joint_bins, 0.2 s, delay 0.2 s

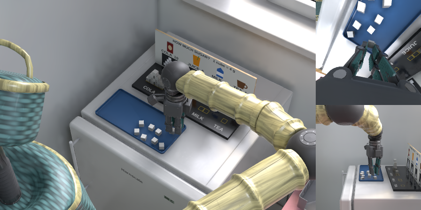R joints 98 28 73 109 93 76 -28, 663 15 907, 0 -1 -100, 95 31 0, 16. Torso joints 654. Base. Camera -217 -559 2236, 53 38 -76, 59 -81 0

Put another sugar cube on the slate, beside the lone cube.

127 117 129 102 133 130 133 31 127 128 128 128
